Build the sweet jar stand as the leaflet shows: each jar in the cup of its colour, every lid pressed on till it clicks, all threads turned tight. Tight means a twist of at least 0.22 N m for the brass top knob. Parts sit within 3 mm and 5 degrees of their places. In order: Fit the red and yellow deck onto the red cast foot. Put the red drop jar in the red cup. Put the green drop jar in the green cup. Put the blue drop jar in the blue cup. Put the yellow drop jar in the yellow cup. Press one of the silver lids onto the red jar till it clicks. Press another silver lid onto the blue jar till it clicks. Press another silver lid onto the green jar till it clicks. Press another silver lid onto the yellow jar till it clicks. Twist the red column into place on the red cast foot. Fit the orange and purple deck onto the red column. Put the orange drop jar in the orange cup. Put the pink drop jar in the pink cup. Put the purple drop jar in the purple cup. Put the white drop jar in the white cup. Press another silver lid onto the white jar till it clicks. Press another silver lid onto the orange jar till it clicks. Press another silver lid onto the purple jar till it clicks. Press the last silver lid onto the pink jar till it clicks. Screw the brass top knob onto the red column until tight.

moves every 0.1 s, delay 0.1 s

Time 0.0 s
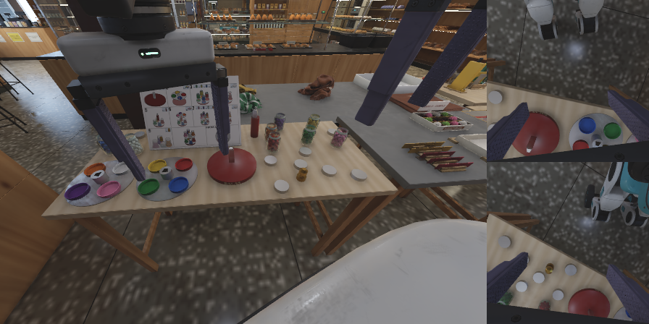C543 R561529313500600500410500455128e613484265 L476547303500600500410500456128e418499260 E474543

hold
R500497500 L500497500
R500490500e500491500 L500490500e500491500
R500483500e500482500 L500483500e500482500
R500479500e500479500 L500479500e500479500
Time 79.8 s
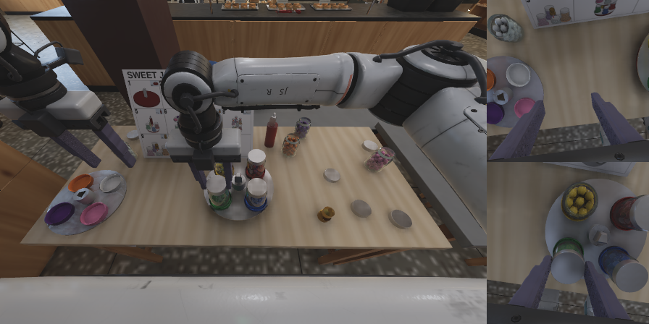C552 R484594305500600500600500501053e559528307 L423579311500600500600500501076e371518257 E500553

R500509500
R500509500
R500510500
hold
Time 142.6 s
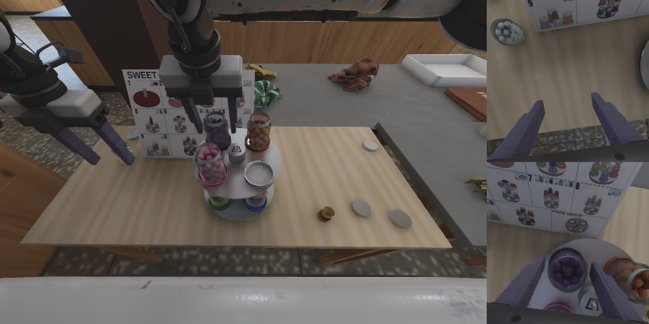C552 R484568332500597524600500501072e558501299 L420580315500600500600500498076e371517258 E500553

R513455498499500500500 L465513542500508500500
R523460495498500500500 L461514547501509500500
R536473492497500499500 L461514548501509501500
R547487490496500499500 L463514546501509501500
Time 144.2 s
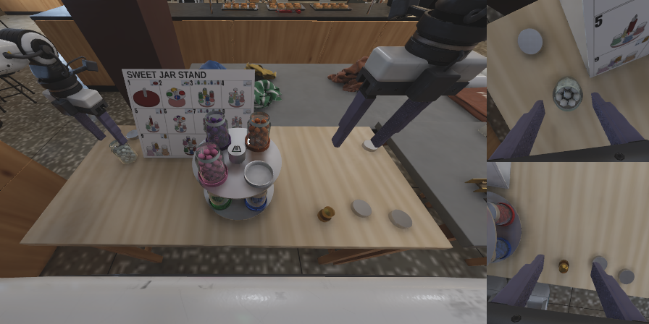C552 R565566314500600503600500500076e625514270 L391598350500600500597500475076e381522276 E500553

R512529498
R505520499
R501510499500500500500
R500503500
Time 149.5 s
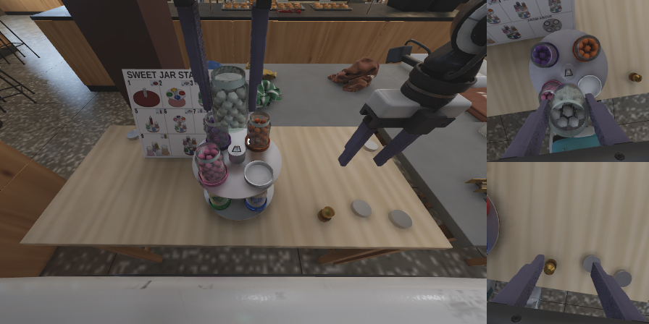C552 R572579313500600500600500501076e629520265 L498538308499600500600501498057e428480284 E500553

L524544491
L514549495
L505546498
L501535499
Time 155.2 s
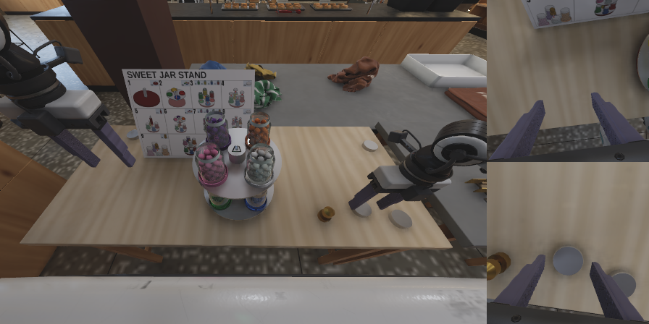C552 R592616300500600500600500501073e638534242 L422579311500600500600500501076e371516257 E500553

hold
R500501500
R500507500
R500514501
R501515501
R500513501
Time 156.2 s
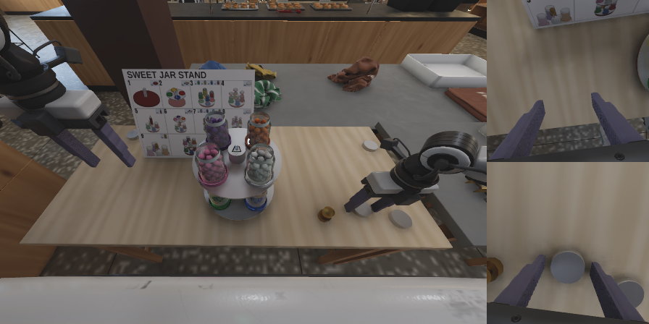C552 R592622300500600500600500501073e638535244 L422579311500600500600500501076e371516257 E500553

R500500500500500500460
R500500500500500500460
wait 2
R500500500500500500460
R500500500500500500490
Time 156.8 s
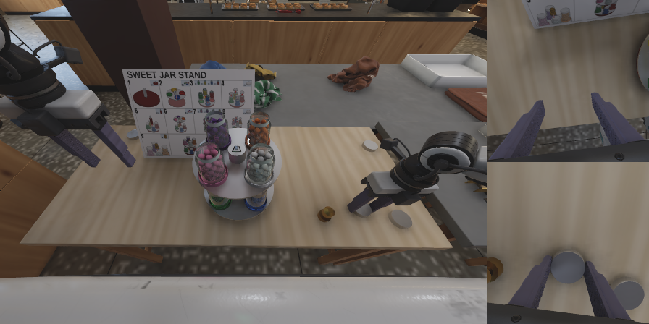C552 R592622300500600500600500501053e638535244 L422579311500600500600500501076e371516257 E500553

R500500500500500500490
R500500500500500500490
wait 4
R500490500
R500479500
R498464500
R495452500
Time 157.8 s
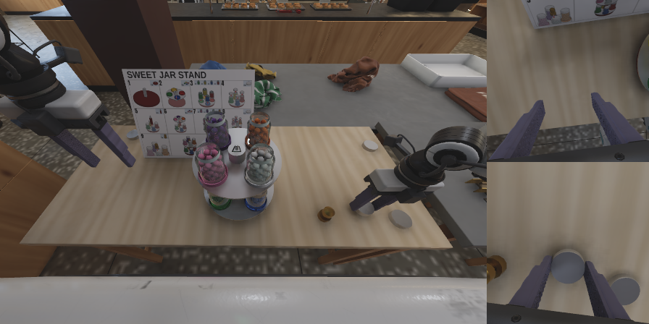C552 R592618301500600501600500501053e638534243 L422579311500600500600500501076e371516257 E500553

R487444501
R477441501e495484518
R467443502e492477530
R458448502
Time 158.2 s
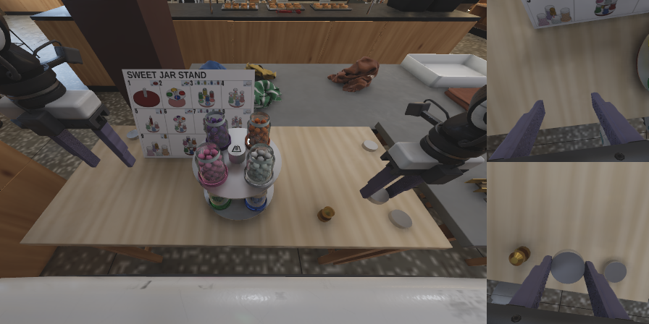C552 R587595301500600501600500501053e638530245 L422579311500600500600500501076e371516257 E500553

R449457502
R443463502
R441465502e467466547
R441466503e462465542
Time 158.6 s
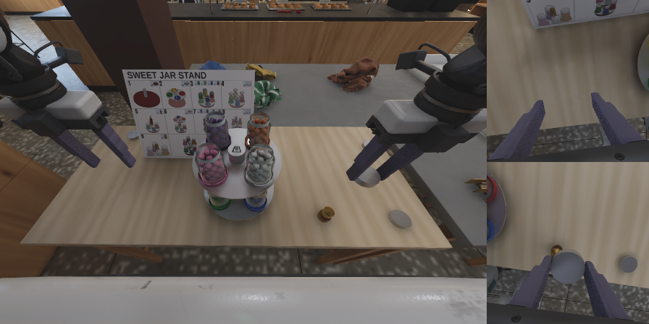C552 R566575302501600500600499501053e629519264 L422579311500600500600500501076e371516257 E500553

R440466503e457467539
R440467503e453468534
R441467503
R442468502
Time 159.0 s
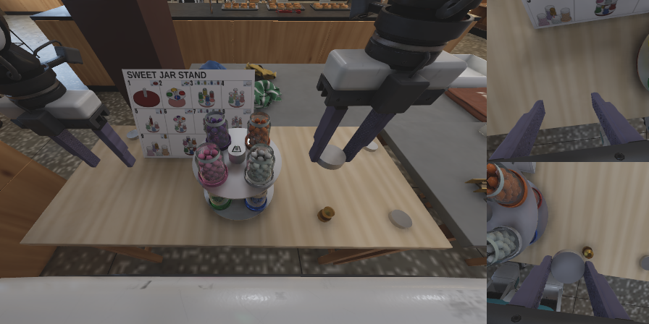C552 R540560303501600500600499501053e610503281 L422579311500600500600500501076e371516257 E500553

R448473502
R455481502
R466497502
R476511501
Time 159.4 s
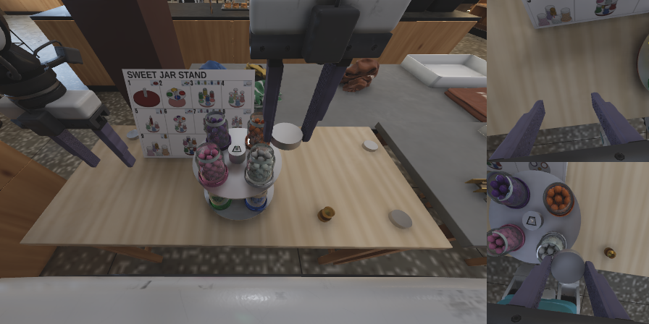C552 R517548304501600500600499501053e589493289 L422579311500600500600500501076e371516257 E500553

R488519501
R496519501
R499512500
hold
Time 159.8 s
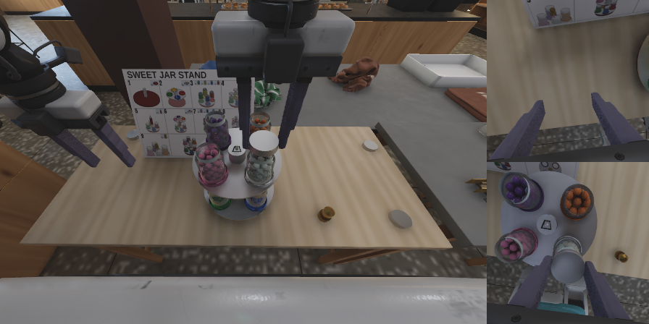C552 R510554304500600500600500501053e584495292 L422579311500600500600500501076e371516257 E500553

hold
hold
R500504500
R500509500
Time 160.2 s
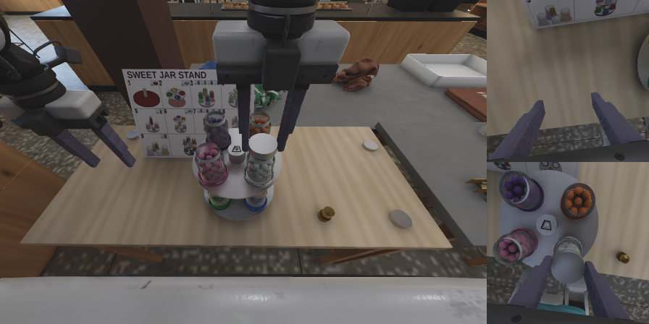C552 R510555304500600500600500501053e584495293 L422579311500600500600500501076e371516257 E500553

R500511500
R501511500
R500510500
R500509500
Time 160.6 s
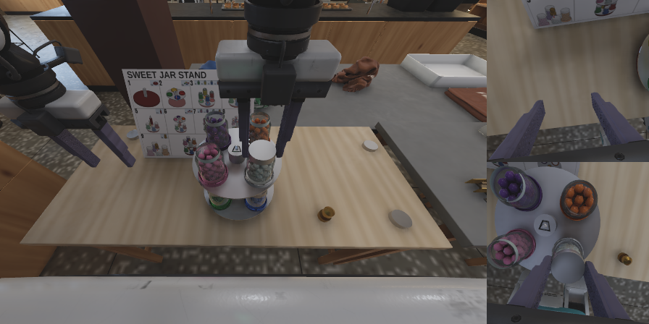C552 R510560304500600500600500501053e584497294 L422579311500600500600500501076e371516257 E500553

R500509500
R500510501e500501500
hold
hold
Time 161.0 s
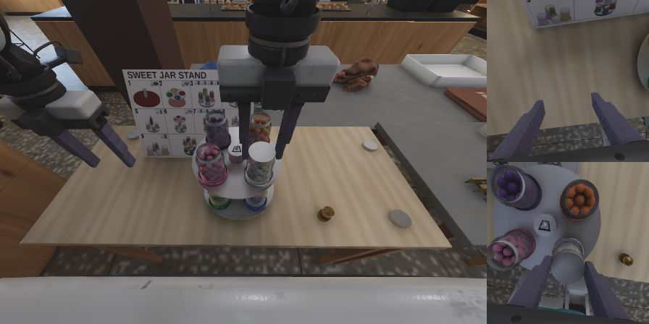C552 R510561304499600501600501501053e585497294 L422579312500600500600500501076e371516257 E500553

R500506502
R500503502
R500502502
R500503501
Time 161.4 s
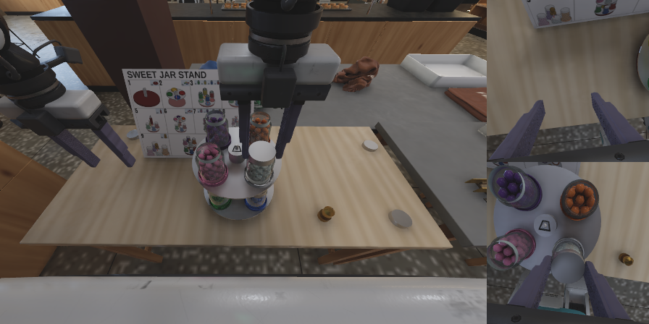C552 R510560304499600500600501501053e585497293 L422579311500600500600500501076e371516257 E500553

hold
hold
R500500501500500500500
hold
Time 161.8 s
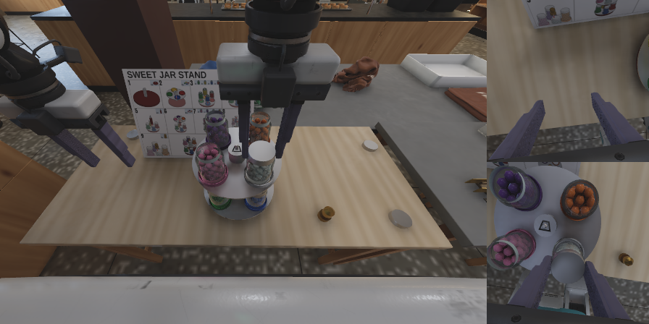C552 R510560304499600500600501501053e585497293 L422579312500600500600500501076e371516257 E500553

hold
R500501500
R500500500500500500500
hold
hold
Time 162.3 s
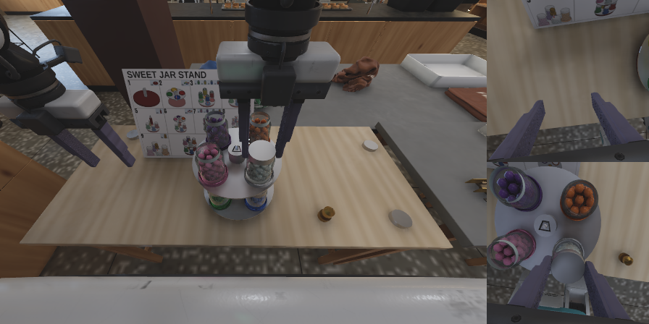C552 R510560304500600500600500501053e585497293 L422579311500600500600500501076e371516257 E500553

hold
R500500500500500500515
hold
hold
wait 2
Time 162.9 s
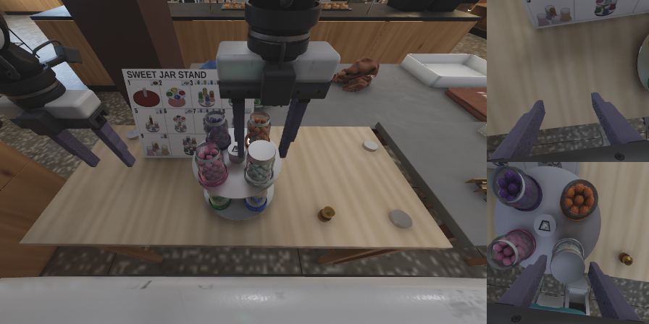C552 R510560304500600500600500501068e585497293 L422579311500600500600500501076e371516257 E500553

R500496500
R500489500
R502477500
R505465499500500499500
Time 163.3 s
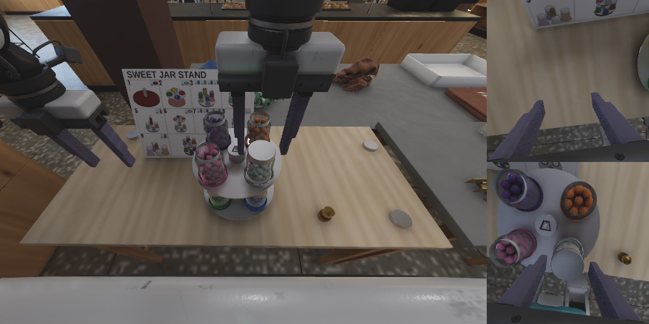C552 R510557304500600500600500501068e585496293 L422579311500600500600500501076e371516257 E500553

R513465499
R521475497
R531493496
R541510496500500500506
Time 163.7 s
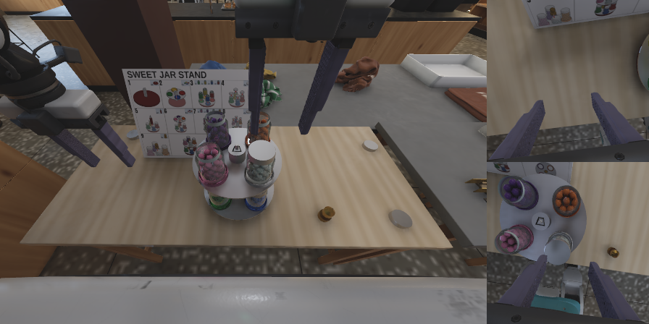C552 R517544303500600500600500501068e588491289 L422579311500600500600500501076e371516257 E500553

R548524495
R552532494
R554535494
R554536494e546529470
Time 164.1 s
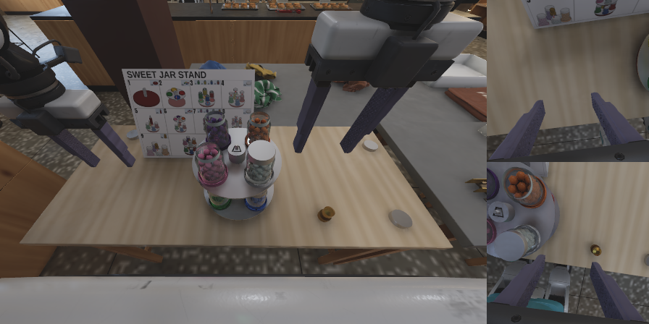C552 R539555301499600500600501501074e607500282 L422579311500600500600500501076e371516257 E500553

R554536494
R554536494
R554536494
R554536493
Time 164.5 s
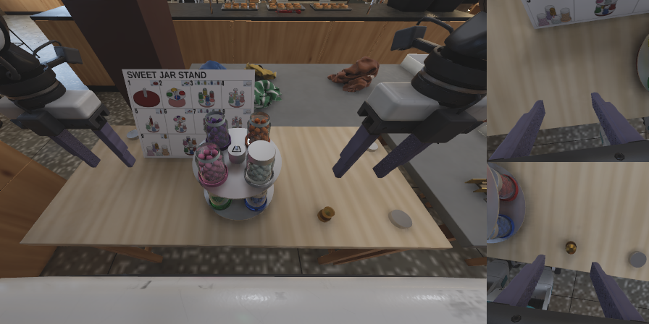C552 R563571298499600500600501501074e627515267 L422579311500600500600500501076e371516257 E500553

R554536493
R554536494
R554535495
R555535495
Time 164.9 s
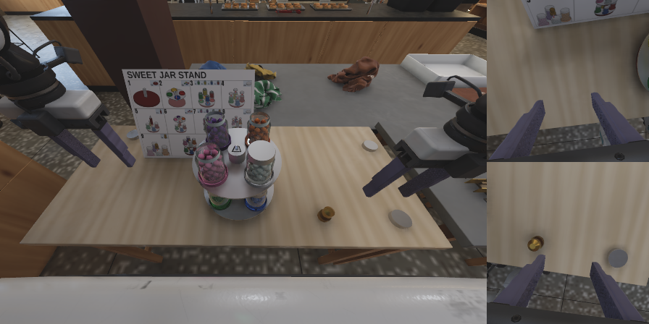C552 R586587296499600500600501501074e638529245 L422579311500600500600500501076e371516257 E500553

R555535494
R553535494e499513462
R546535496e498510472
R536535498e498506483
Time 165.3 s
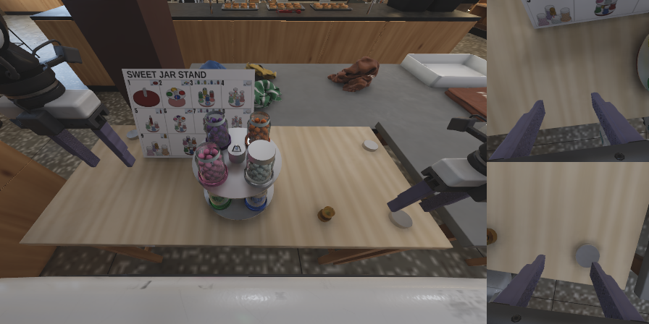C552 R610603293499600499600501501074e639535225 L422579311500600500600500501076e371516257 E500553

R523530499
R511523500
R503514500
R500506501
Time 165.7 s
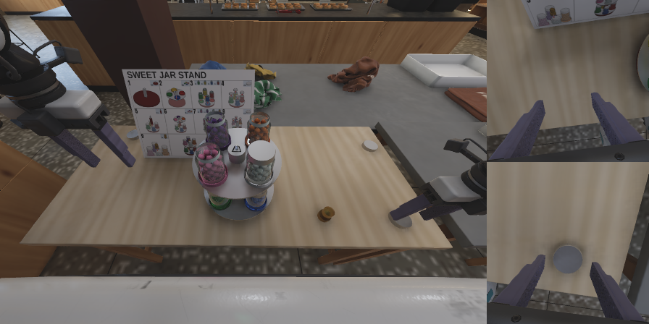C552 R618615292500600499600500501074e639537221 L422579311500600500600500501076e371516257 E500553

hold
hold
R500500500
R500506500
R500513500
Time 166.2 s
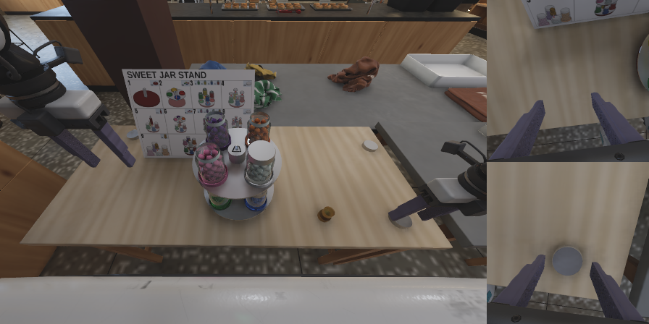C552 R618616292500600500600500501074e639537221 L422579311500600500600500501076e371516257 E500553

R500515501
R500513501
R500508500
hold
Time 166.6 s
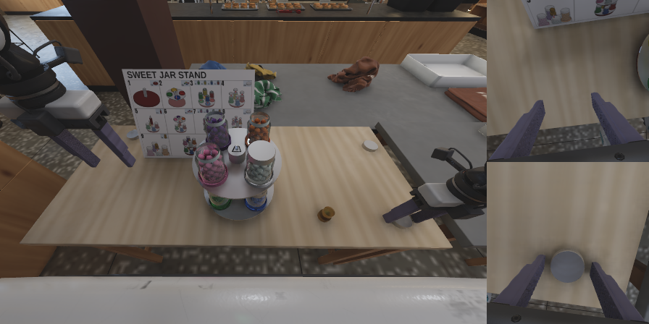C552 R618622292500600500600500501074e639537222 L422579311500600500600500501076e371516257 E500553

hold
R500500500500500500460
R500500500500500500460
R500500500500500500460
hold
R499500500500500500460
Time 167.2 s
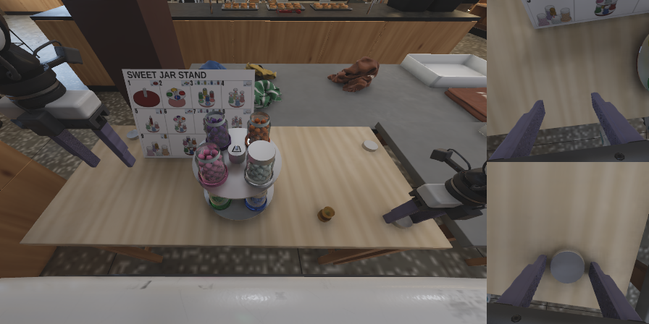C552 R618623292500600500600500501059e639537222 L422579311500600500600500501076e371516257 E500553

R500500500500500500490
R500499500500500500490
R500499500500500500490
hold
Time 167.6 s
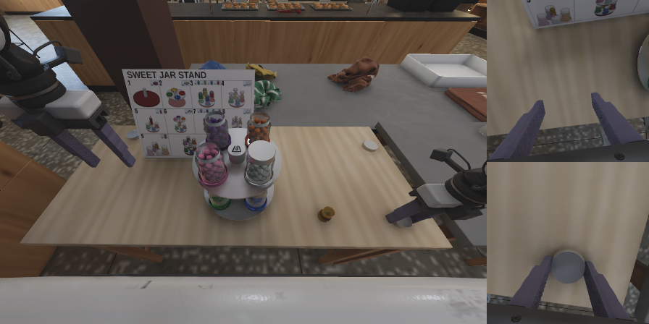C552 R618622292500600500600500501053e639537222 L422579311500600500600500501076e371516257 E500553

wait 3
R499492501
R497482502
R489474504
R478470507
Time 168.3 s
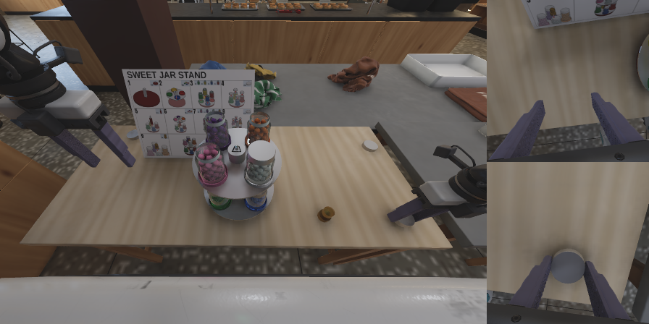C552 R618619293500600500600500501053e639537222 L422579311500600500600500501076e371516257 E500553

R465469513
R455468516
R450467517
R449466518
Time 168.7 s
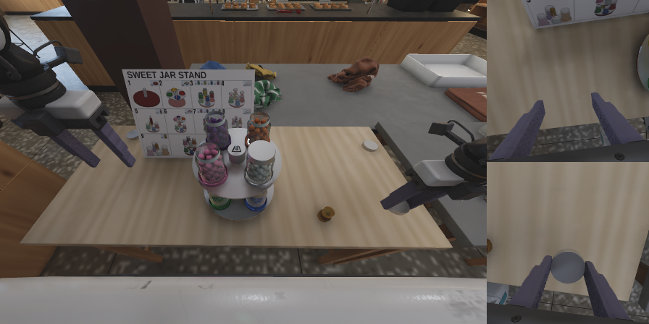C552 R603605298501600500600499501053e639534232 L422579311500600500600500501076e371516257 E500553

R449466518e490482550
R449466518e485478551
R449466518e481475549
R449466518e475473548
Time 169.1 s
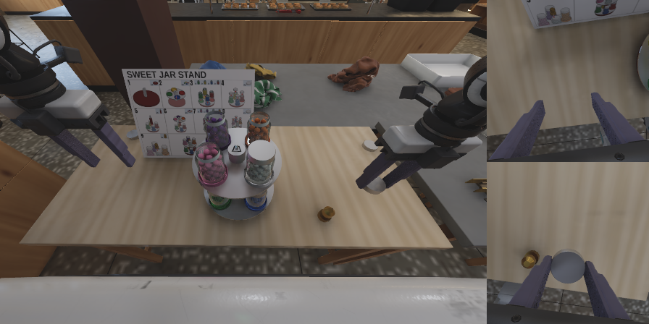C552 R578588306501600500600499501053e632524260 L422579311500600500600500501076e371516257 E500553

R449466519e470472545
R449466518
R449466518
R449466518
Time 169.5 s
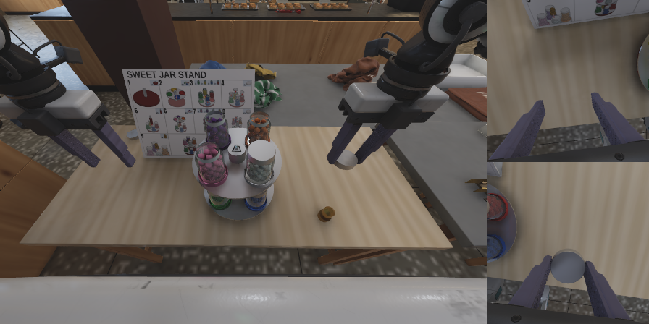C552 R558574313501600500600499500053e622514275 L422579311500600500600500501076e371516257 E500553

R449466518
R449466518
R449466518
R451468518
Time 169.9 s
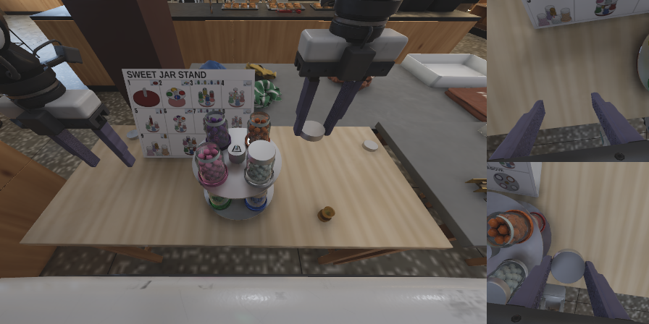C552 R536559321501600499600499501053e602504289 L422579311500600500600500501076e371516257 E500553

R456475516
R463483513e462487507
R473498510
R482512507
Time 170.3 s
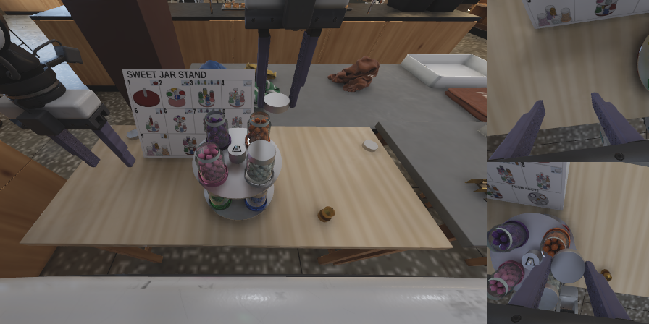C552 R516548328501600499600499501053e581497295 L422579311500600500600500501076e371516257 E500553

R490519504
R496518502
R499510501
R501503500
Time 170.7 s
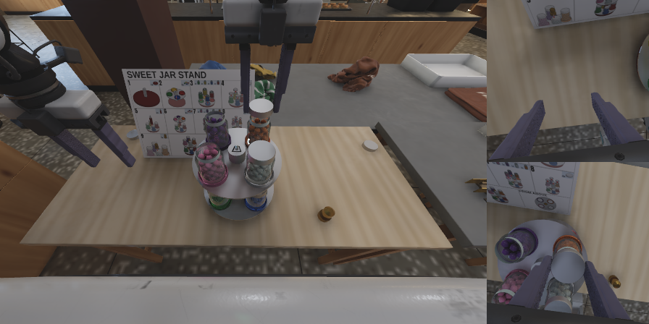C552 R511554330500600500600500501053e577499297 L422579311500600500600500501076e371516257 E500553

hold
hold
R500505500
R499509500
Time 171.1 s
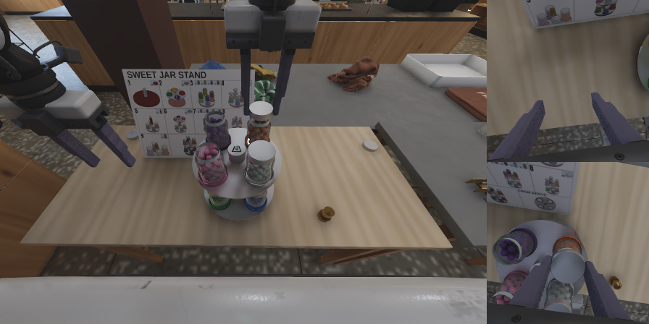C552 R511555330500600500600500501053e577500297 L422579311500600500600500501076e371516257 E500553

R500511500
R500510500
R500510500
R500509500
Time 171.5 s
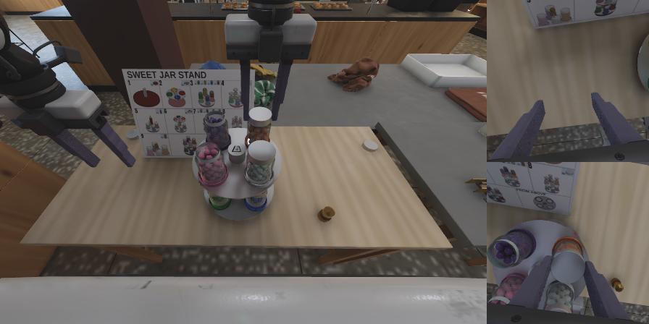C552 R511559330500600500600500501053e578502298 L422579311500600500600500501076e371516257 E500553

R500509499
R500510499
R500510500
hold
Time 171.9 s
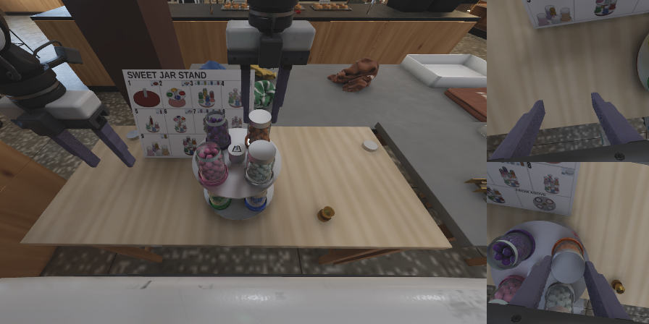C552 R511561330499600501600501501053e579503298 L422579312500600500600500501076e371516257 E500553

R499506499
R499503498
R500502499
hold
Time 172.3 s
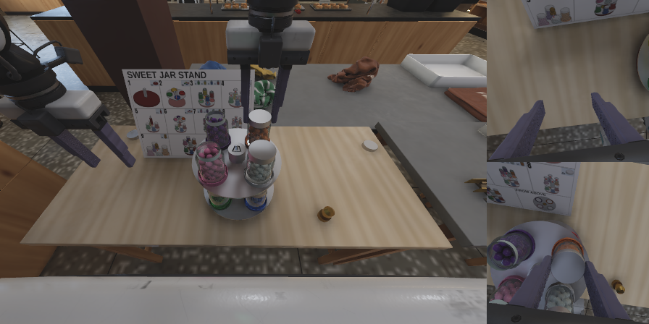C552 R511561330500600500600500501053e578502298 L422579311500600500600500501076e371516257 E500553

hold
R500500500500500500500
hold
hold
hold
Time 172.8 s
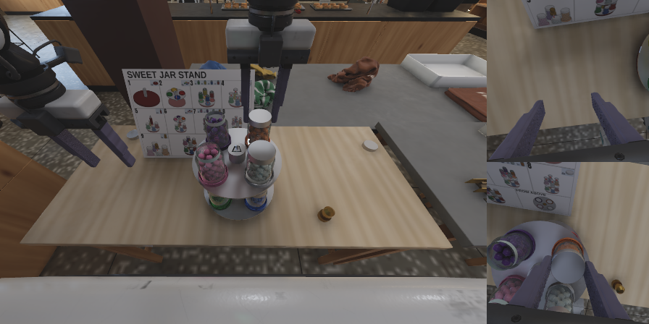C552 R511560330500600501600500501053e578502298 L422579311500600500600500501076e371516257 E500553

R500500500
hold
hold
hold
hold
R500500500500500500515
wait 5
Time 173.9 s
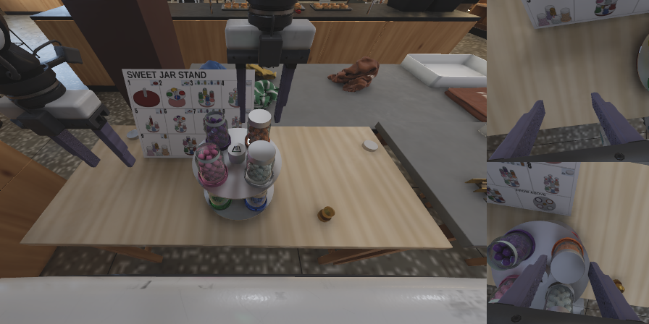C552 R511560330500600501600500501068e578502298 L422579311500600500600500501076e371516257 E500553

R500496500
R500488500
R503479501
R509471502
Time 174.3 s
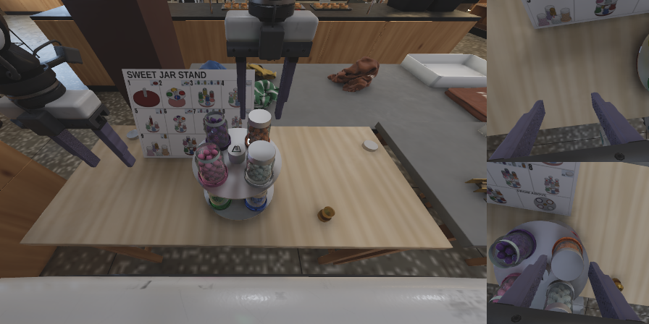C552 R511557330500600500600500501068e578501298 L422579311500600500600500501076e371516257 E500553

R519475506501500500500
R531489509
R543504513502500500506
R553517517503500500500
